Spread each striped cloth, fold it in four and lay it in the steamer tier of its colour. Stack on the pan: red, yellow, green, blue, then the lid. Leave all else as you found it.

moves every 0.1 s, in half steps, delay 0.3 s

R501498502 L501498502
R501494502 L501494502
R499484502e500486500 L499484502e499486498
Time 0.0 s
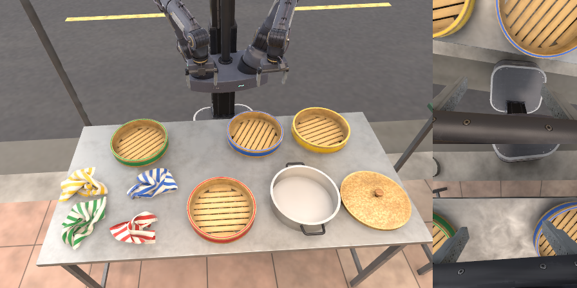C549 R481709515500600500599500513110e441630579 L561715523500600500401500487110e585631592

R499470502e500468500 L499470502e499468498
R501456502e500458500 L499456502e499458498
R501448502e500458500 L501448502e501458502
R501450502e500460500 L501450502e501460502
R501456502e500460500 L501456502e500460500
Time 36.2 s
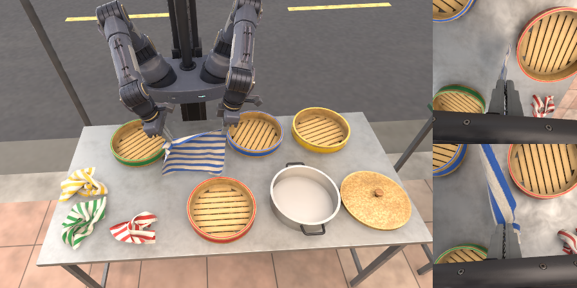C549 R455698422534594502492505400001e410616490 L504695426479598498508500400002e525615502

hold
hold
hold
hold
hold
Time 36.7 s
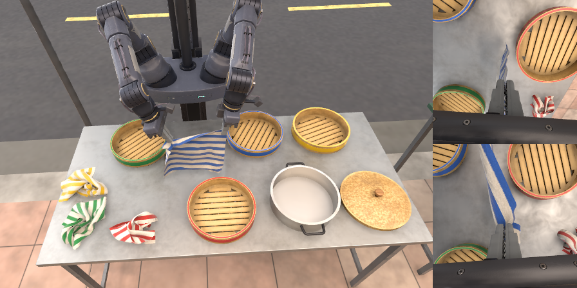C549 R455699422534594502492505400001e410616490 L504695426479598498508500400002e525615502

hold
hold
hold
hold
hold
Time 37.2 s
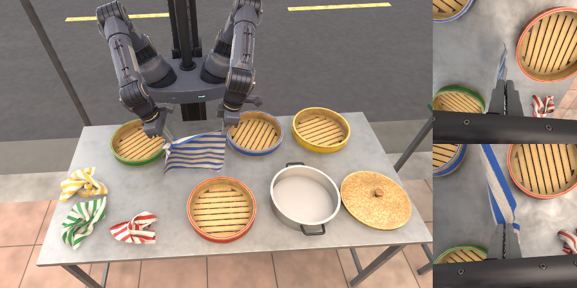C549 R455699422534594502492505400001e410616490 L504695426479598498508500400002e525615502

hold
hold
hold
hold
hold
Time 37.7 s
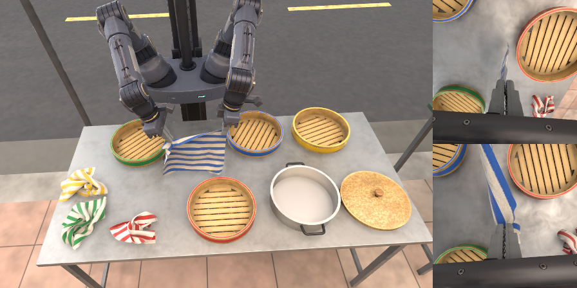C549 R455699422534594502492505400001e410616490 L504695426479598498508500400002e525615502

hold
hold
hold
hold
hold
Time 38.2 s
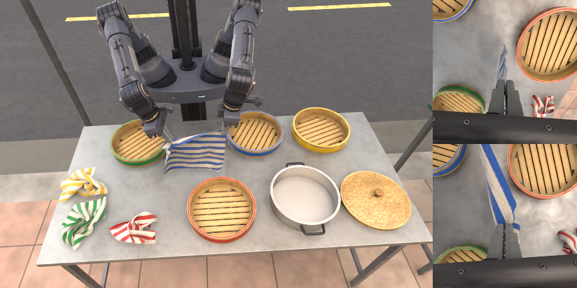C549 R455699422534594502492505400001e410616490 L504695426479598498508500400002e525615502

hold
hold
hold
R501520504501502502500 L501518504
R502540506 L504538505
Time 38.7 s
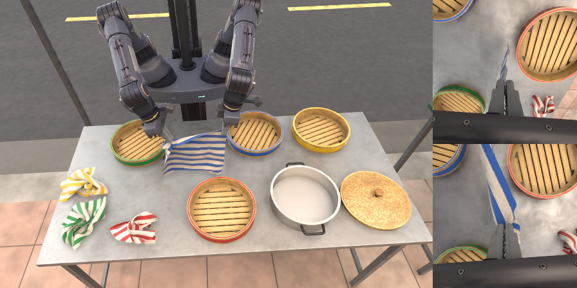C549 R455699422534594502492505400001e410616490 L504695426479598498508500400002e525615502

R502546506501500502500 L506544505
R500542508501500504500 L504540507
R500536508 L502534508
R501532512499500502500 L503532510
R501528516499500502500 L503528516
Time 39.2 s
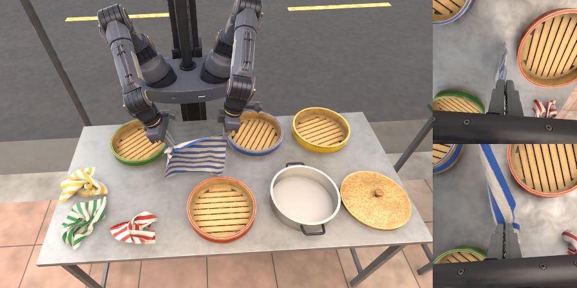C549 R455708423532595503491506401001e412618488 L504704427479598499508500400002e526616500

R498522521499500504500 L500524523
R496518530 L499520532
R496518537501502504500 L497518540
R497518538 L496518543
R497520540499500502500 L496522543
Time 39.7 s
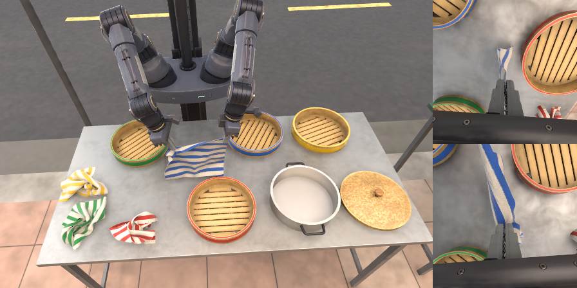C549 R455715426530595502491505401001e413618488 L505711430479598499508500400002e527617500

R497522540499500502500 L498524542
R497526540 L498528544
R497530538501500502500 L498532544
R495532539 L496534545
R495532541501500502500 L496536545
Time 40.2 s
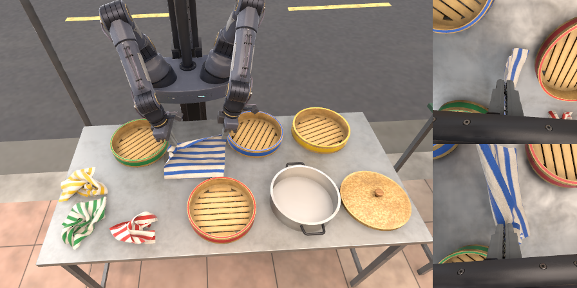C549 R455722438527596502490505401001e413615491 L504718443479598498508500400002e528613505

R496534543 L495538547
R496536545499500502500 L495540547
R496536543 L497538547
R496536543501500502500 L497540549
R496536543501500502500 L495538547
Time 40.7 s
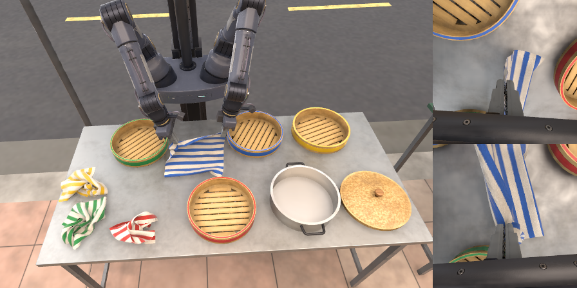C549 R454732449526597502490505401001e414615492 L503729455479598498508500400002e529612506

R498534542 L495536547
R498530542499500502500 L497534547
R495530541 L496534545
R495530541 L496532545
R497528540501500502500 L496532545
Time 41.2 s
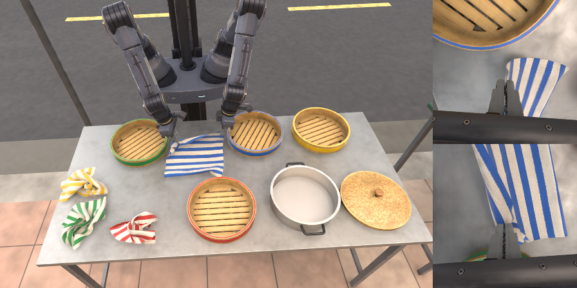C549 R453742460524597502490504401001e416616490 L502740468479598498508500400002e529614504

R498528542 L496532545
R498528542 L498530544
R495528541 L496530545
R495526541501500502500 L496530543
R497526540 L496530543
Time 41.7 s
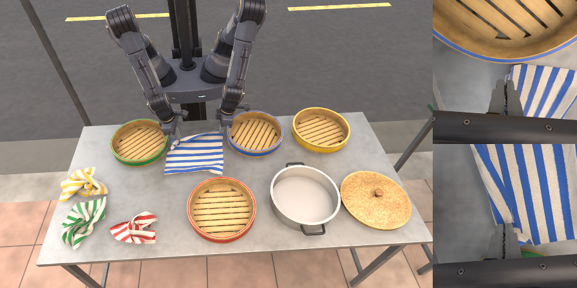C549 R452750471523597502490504401001e418619487 L501749479479598498507500400002e529617500

R497526540499500502500 L496528545
R497526538 L498526542
R497524540 L498528542
R497522538501500502500 L497526540
R497514524 L498514528
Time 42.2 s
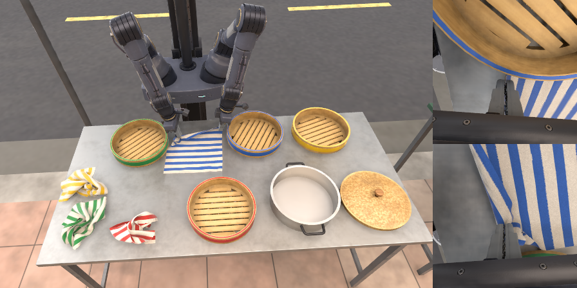C549 R452758482521598502491504401001e422624483 L500757491479598498508500400002e529623494

L499504511
hold
hold
hold
hold
R499498502 L500500500
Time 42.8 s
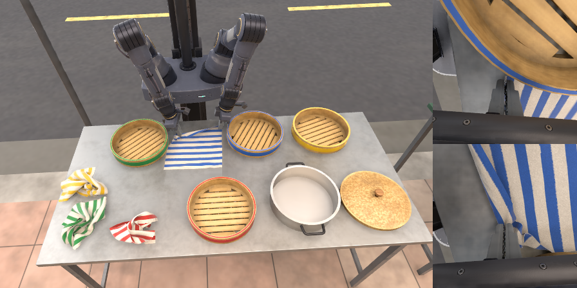C549 R451761487521598502491504401001e424627481 L500761496479598498508500400002e529628490

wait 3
R506502505 L506500507
R512504511 L512502511
R514504513 L514504513
R512502511 L512504513
R507502508 L507502508
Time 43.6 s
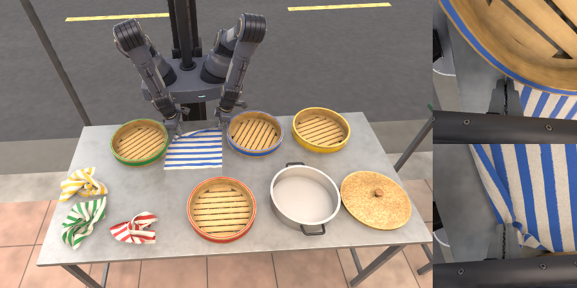C549 R452761488521598502490504401001e425627481 L501761497479598498507500400002e531628490

hold
hold
hold
R498498501500500500530 L501498502500500500530
hold
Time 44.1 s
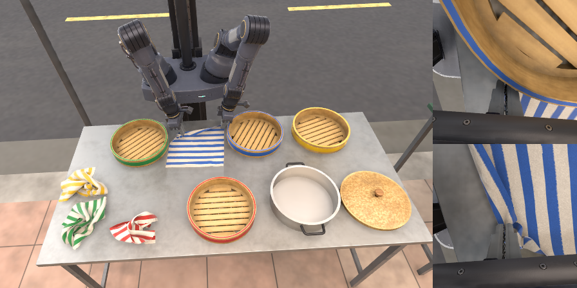C549 R454762490521598502491504401001e427628481 L503762499479598498507500400002e532629490

hold
hold
hold
hold
hold
hold
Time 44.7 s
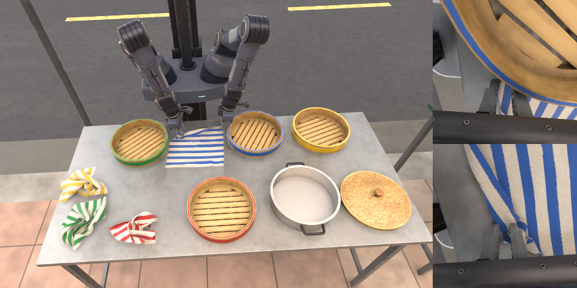C549 R454762490521598502491504401028e427628481 L503762499479598498508500400032e533629490

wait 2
R497494511 L498494509
R493488519 L496488516
R493482521 L496482516
R494478514498500501500 L497480511499500498500
R490476509498494507500 L500478506500500492500
R489474505498488513500 L500474500502500485500
